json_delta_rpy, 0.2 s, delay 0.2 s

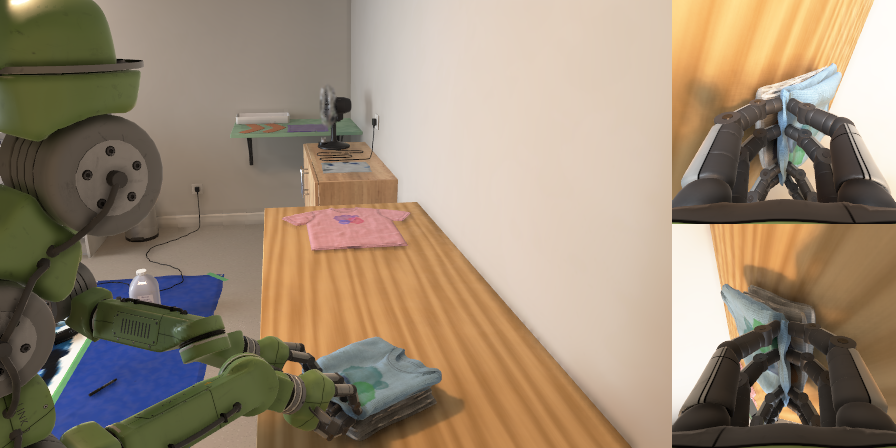R 441 -79 60, 76 19 -62, -61 -9 -79, 2, tips 19 -8 146, 18 10 144, -18 8 145, -18 -10 146. L 424 35 59, 79 4 -61, 61 9 79, 0, tips 17 9 145, 18 -8 144, -18 -9 146, -18 7 147. Base. Camera 54 -752 688, 45 83 -34, 88 -48 -1

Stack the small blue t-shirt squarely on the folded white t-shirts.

{"right": {"position": {"x": -1.4, "y": 0.0, "z": 1.7}, "grip": 0.07, "thumb": {"thumb_x": -0.1, "thumb_y": -25.6, "thumb_z": 7.9}, "index": {"index_x": 0.0, "index_y": 25.5, "index_z": 10.0}, "middle": {"middle_x": 0.0, "middle_y": 29.4, "middle_z": 11.7}, "ring": {"ring_x": 0.0, "ring_y": -29.1, "ring_z": 11.0}}, "left": {"position": {"x": -1.5, "y": 0.0, "z": 1.1}, "grip": 0.08, "thumb": {"thumb_x": 0.1, "thumb_y": 22.6, "thumb_z": 7.6}, "index": {"index_x": 0.0, "index_y": -27.4, "index_z": 10.6}, "middle": {"middle_x": 0.0, "middle_y": -30.4, "middle_z": 12.3}, "ring": {"ring_x": 0.0, "ring_y": 33.8, "ring_z": 13.9}}}
